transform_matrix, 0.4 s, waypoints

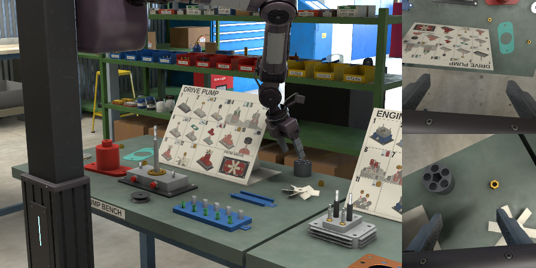R 548 -314 107, 40 -16 -90, -36 -93 0, 78. L 505 89 550, 0 0 -100, 0 100 0, 110. Base. Camera -911 -1269 574, 72 66 -23, 68 -74 -1
right matrix: 0.846 -0.356 0.397 0.548 -0.320 -0.935 -0.156 -0.314 0.426 0.005 -0.905 0.107; gripper: 0.078
left matrix: -1.000 0.000 -0.001 0.505 0.000 1.000 0.002 0.089 0.001 0.002 -1.000 0.550; gripper: 0.110
base: 0.000 0.000 0.000

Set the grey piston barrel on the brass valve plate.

right matrix: 0.840 0.124 0.528 0.623 0.104 -0.992 0.067 -0.301 0.532 -0.001 -0.847 0.083
left matrix: -1.000 0.000 -0.001 0.505 0.000 1.000 0.001 0.089 0.001 0.001 -1.000 0.550
base: 0.000 0.000 -0.001
